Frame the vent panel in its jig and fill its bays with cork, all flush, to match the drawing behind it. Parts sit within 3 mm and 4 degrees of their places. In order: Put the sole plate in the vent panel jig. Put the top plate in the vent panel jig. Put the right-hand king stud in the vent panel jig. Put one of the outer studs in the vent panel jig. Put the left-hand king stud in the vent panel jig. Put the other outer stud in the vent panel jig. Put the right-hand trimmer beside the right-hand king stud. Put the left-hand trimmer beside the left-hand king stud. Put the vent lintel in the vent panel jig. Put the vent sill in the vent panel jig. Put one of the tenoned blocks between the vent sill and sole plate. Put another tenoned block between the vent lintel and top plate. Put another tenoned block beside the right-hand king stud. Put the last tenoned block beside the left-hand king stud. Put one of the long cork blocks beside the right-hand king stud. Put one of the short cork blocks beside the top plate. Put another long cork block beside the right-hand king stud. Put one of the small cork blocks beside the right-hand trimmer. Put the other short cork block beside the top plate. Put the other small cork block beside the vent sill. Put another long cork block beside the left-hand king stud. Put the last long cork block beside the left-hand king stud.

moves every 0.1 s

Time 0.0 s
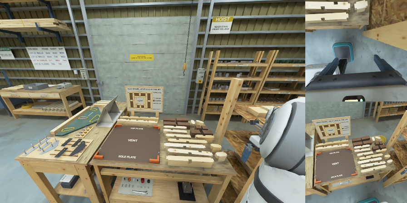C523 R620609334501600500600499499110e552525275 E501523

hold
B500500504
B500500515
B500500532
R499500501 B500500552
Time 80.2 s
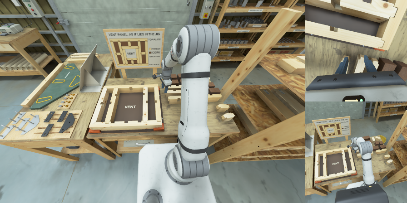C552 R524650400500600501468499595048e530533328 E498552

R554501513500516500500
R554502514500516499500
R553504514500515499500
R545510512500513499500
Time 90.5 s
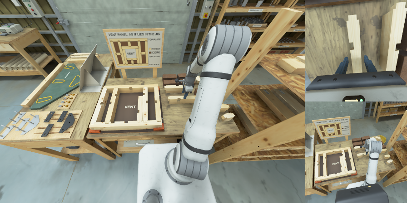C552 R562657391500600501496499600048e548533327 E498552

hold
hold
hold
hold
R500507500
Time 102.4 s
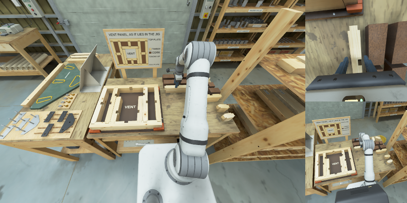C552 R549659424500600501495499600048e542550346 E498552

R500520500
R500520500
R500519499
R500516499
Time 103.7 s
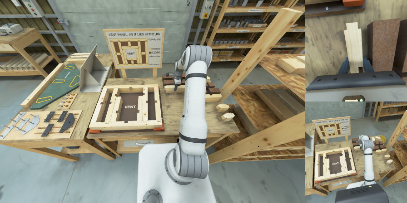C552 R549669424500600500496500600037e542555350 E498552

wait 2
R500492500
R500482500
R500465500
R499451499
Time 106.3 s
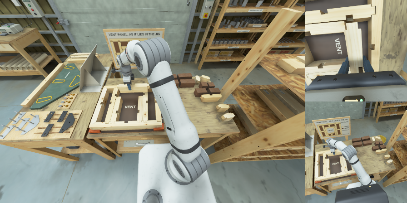C552 R451642397500600500496500600037e496542327 E498552

R474509492
R487509496
R496505499
R499501500
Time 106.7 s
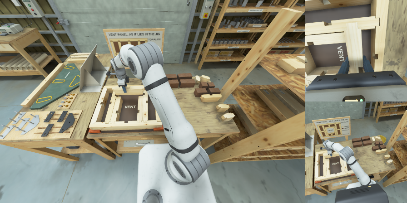C552 R443645394500600500495500600037e492544327 E498552

hold
hold
hold
R501503500
R501507500
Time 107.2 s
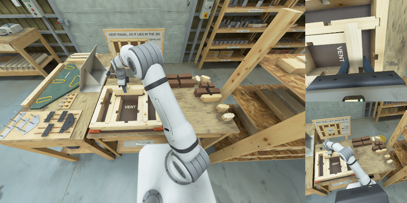C552 R443646394500600500495500600037e492545328 E498552

R500509500
R500508500
R500507499
R501506499
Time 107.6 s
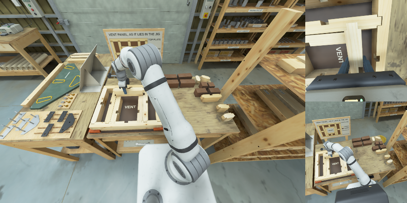C552 R443650394500600500495500600037e491546329 E498552

R500504500
R500501500
hold
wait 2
R500504499
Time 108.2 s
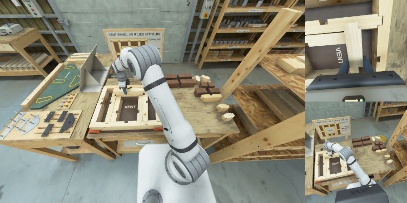C552 R443651394500600500495500600037e491547329 E498552

R500510499
R501514498
R501514499
R501513499
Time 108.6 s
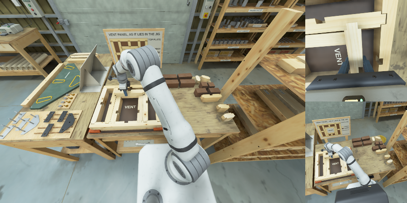C552 R443656394500600500495500600037e490548330 E498552

R500513499
R500513500
R500514500
R500512500
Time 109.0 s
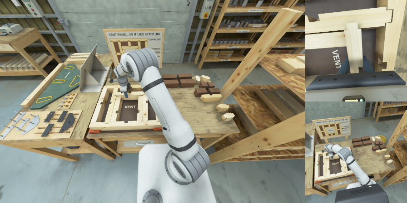C552 R443661394500600500495500600037e489551332 E498552

R500509500500500500511
R500504500
hold
hold
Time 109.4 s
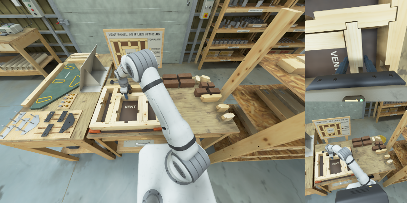C552 R443664394499600500495500600048e488552333 E498552

R500500499
hold
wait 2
R500492500
R500482500
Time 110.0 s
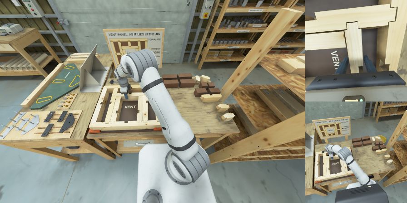C552 R443664394500600500495500600048e488552333 E498552

R501466500
R505457500
R523464500
R543479500500499500500
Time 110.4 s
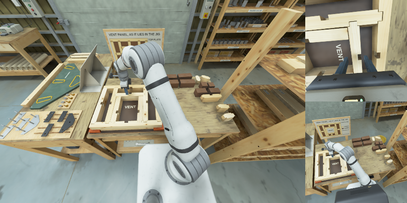C552 R449649394500600501495499600048e493544328 E498552

R556492500
R559497500
R559500499
R559501500
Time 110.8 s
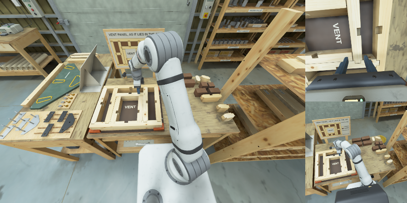C552 R473647394499600501494499600048e505537326 E498552

R558501500
R558501499
R559501499
R559501500
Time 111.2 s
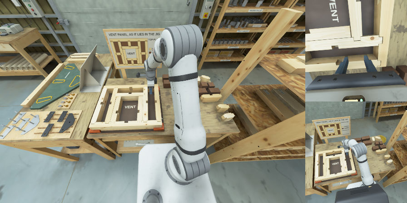C552 R493648395499600501494499600048e517532325 E498552

R559501500
R558501500
R558501499
R558501500500499499500
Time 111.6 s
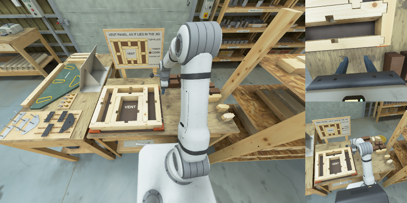C552 R520649395499600500494499600048e527530325 E498552

R559500500
R559500500
R559501499
R558501500
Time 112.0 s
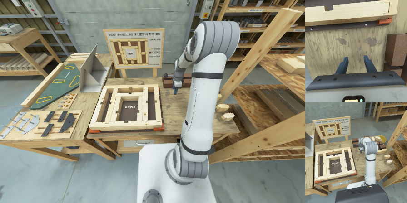C552 R544649395500600501494499600048e538530325 E498552

R558501500
R558501500
R559502500
R559502500
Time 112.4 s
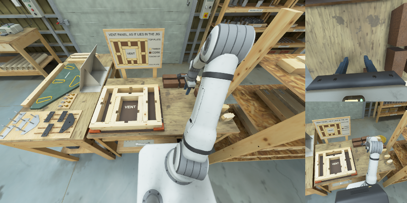C552 R568650395500600501494499600048e549532326 E498552

R558501500
R558501500
R558501500
R559501500500499500500
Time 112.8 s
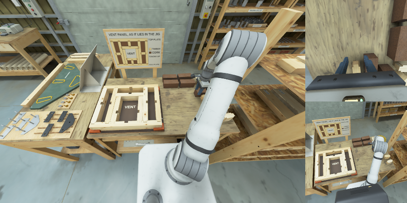C552 R592650396500600500493500600048e560536327 E498552

R558502499
R557504500
R549510500
R539515500
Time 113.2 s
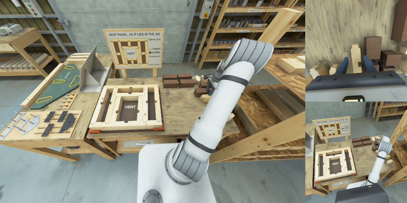C552 R613653396499600500493500600048e572542329 E498552

R523516500
R510513500
R502507500
hold
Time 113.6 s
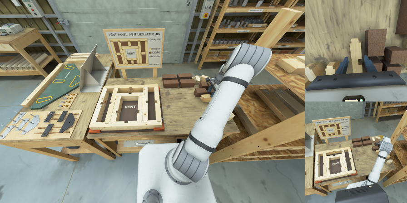C552 R617657396500600500493500600048e576547331 E498552

R500500500
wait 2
R500507500
R500514500
R500520500
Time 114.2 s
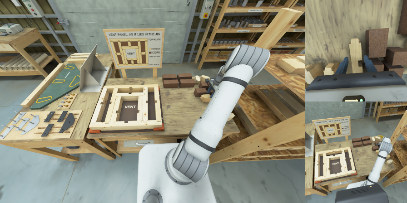C552 R618661396500600500493500600048e577548332 E498552

R500520500
R500519500501500499500
R500516500
R500511500
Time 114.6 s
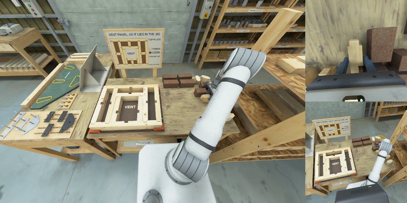C552 R618668396501600501493499600048e578551335 E498552

hold
R500500500
R500499499500500500478
hold
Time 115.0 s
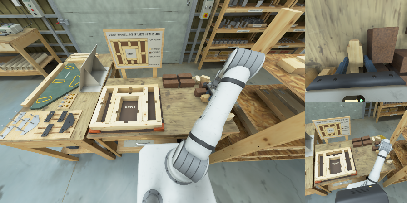C552 R618669396501600501493499600046e578552335 E498552

hold
hold
hold
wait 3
R499492500
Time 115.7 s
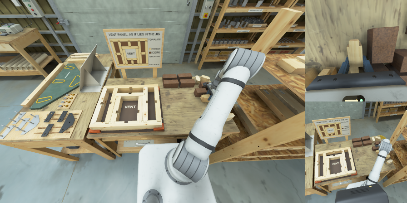C552 R618669396501600501493499600037e578552335 E498552

R500483500
R500466500
R499454500500501500500
R493446499500504500500
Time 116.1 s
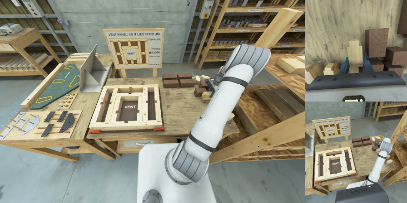C552 R617657396501600501493499600037e575546331 E498552

R484449496500509500500
R468462491500517500500
R454477487499525501500
R446490486499530501500
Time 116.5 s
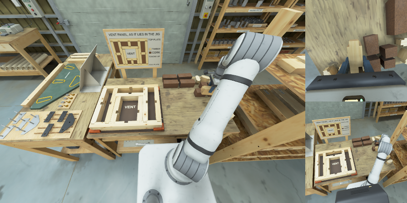C552 R606642393501600501515499599037e566535323 E498552

R444496486500532500500
R444500485500532500500
R443499485500532501500
R444499485500532501500
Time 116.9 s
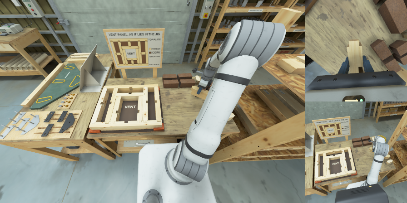C552 R583641387501600501557499582037e555527317 E498552

R444499485500532501500
R443499485499532501500
R444499485499532501500
R444500485500532500500
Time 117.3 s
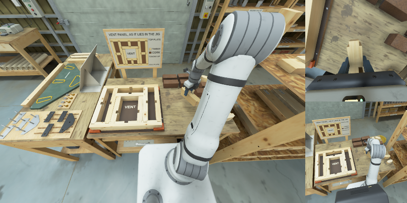C552 R560641380500600501587499549037e545523311 E498552

R444500485500532500500
R443499485500532501500
R444499486500532501500
R444499485500532501500
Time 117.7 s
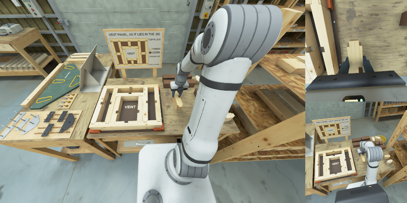C552 R538641374500600501600500506037e536520305 E498552

R443499485499532501500
R443499485499532501500
R444500486500532501500
R444500486500532501500
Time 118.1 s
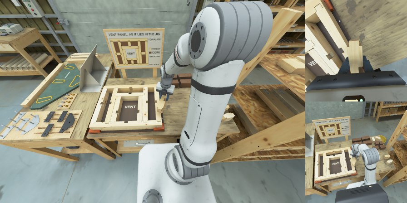C552 R515641368500600501593500462037e528518301 E498552

R443499486500532501500
R443499486499532501500
R443499486500532501500
R443500486500532501500
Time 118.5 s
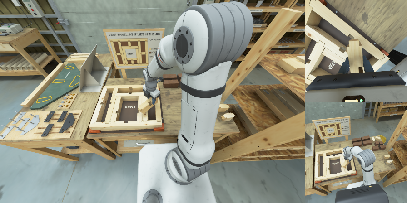C552 R492641361500600501567501426037e521519300 E498552

R443500486500532501500
R443500486499532501500
R444501487499531501500
R450504488500528501500
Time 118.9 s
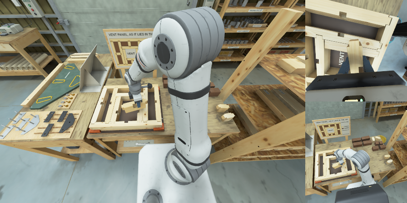C552 R470641355500600500528501404037e511521300 E498552

R459508490500523501500
R473509494500515501500
R486509497500507500500
R495506499500502500500
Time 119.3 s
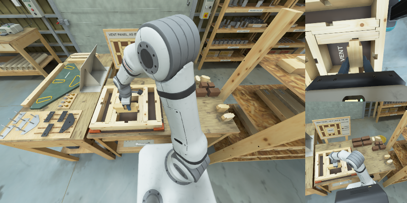C552 R458645352500600501505501400037e505523301 E498552

hold
hold
hold
hold
R500504500
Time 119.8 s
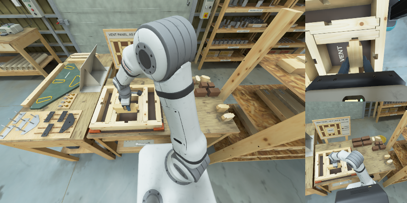C552 R457645352500600501505501400037e504524302 E498552

R500508500500501501500
R500510500
R501509501
R501508500
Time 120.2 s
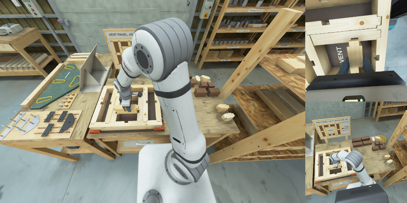C552 R458649352499600501504501400037e503525304 E498552

R500506500
R500503500
R500501500
hold
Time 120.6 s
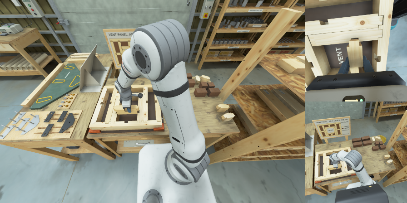C552 R458651352499600501504501400037e502526305 E498552

hold
hold
R500505500
R500510499500499500500
R500514499
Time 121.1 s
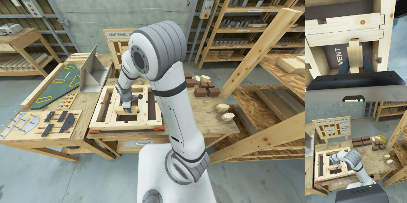C552 R458654352499600501505501400037e501526306 E498552

R500514500
R500513500
R500513500
R500514500
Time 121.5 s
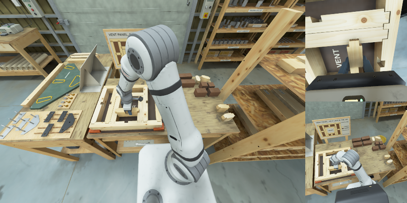C552 R457660352499600501505501400037e498529308 E498552

R500514500500500500500
R500512500
R500509500500500500511
hold
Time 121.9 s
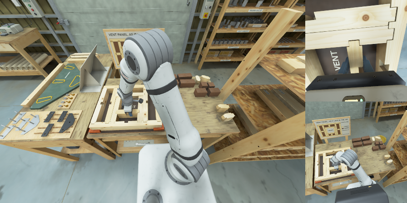C552 R457664352499600501505501400037e496531311 E498552

hold
hold
R500500499
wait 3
R500493500
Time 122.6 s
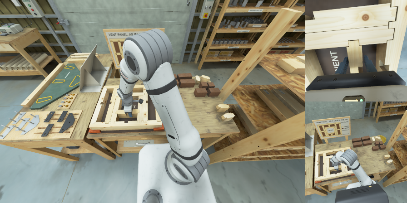C552 R457665352499600500505501400048e495531311 E498552

R500483500
R500468500
R504458500
R522464501
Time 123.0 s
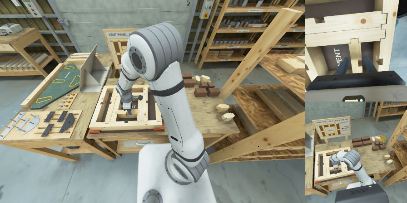C552 R458653352499600501505501400048e501526306 E498552

R542478502500499500500
R554491503
R557497503500498499500
R558500502
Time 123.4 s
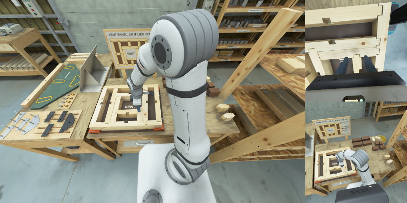C552 R477648353499600501506501400048e513521301 E498552

R558501502500498499500
R558501503
R557501503500499500500
R558502502500499499500
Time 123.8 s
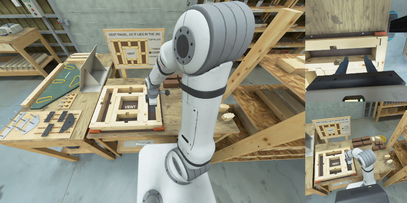C552 R500648355499600501508501400048e523518299 E498552

R558502501500498499500
R558501501
R558501501
R558501500500499499500
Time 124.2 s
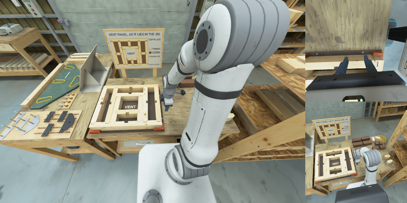C552 R521648355499600501510501400048e531517298 E498552

R558502499500498499500
R558501499
R559501498500499499500
R559501498500499499500
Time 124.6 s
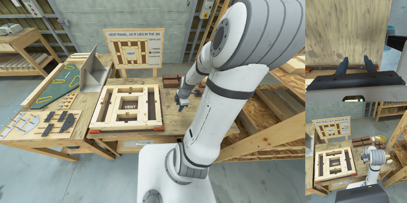C552 R547649355499600501512501401048e539517298 E498552

R558502498500498499500
R558502497
R558502497500498499500
R558502496
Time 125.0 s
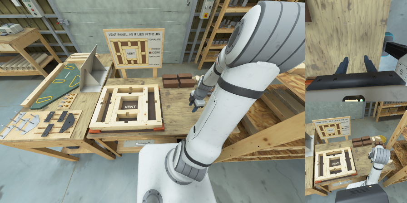C552 R570649354499600501514501401048e548519300 E498552

R558501496
R559501495500499499500
R559501495500498499500
R559502495
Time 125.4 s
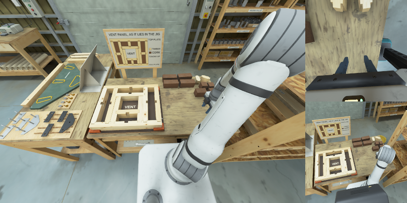C552 R593650352499600501516501401048e559521302 E498552

R558502495499499499500
R558502495499499499500
R559502495500498499500
R559503495
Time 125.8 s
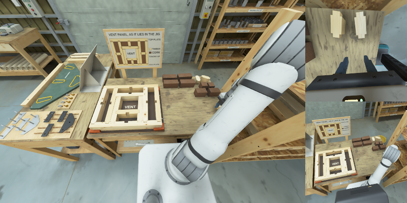C552 R617650350500600500518500402048e571526304 E498552

R556505495500499499500
R548511496500499499500
R537515497
R523516498
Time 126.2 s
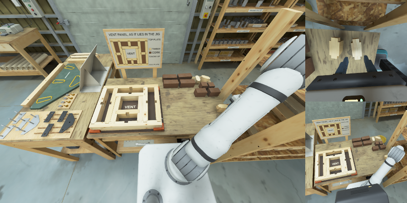C552 R636654349500600501519501402048e582533306 E498552

R510513499
R503508500
R500503500
hold
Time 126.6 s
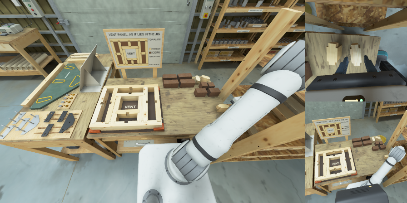C552 R639658348500600501519500402048e586535307 E498552

hold
hold
R500507501500499500500
R500515501
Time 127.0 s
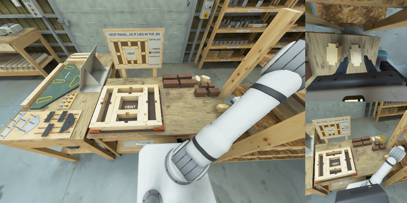C552 R639658349501600501520500402048e586536307 E498552

R500520501
R500520500
R500518499
R500516499
